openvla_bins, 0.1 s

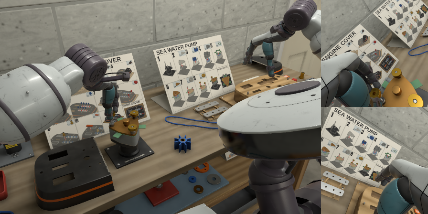R 400 -165 1048, 2 86 51, -39 -47 80, 119, tips 21 -14 152, 30 130 154, 6 130 155. L -168 15 864, 2 84 55, 4 55 -84, 20, tips 21 -38 153, 34 -78 155, 9 -78 154. Camera 632, -2 -86 -51

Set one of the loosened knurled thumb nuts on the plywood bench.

128 128 128 128 128 128 255 128 128 128 128 128 128 128 128 128 141 124 133 127 124 126 12 128 126 127 128 129 127 128 130 127
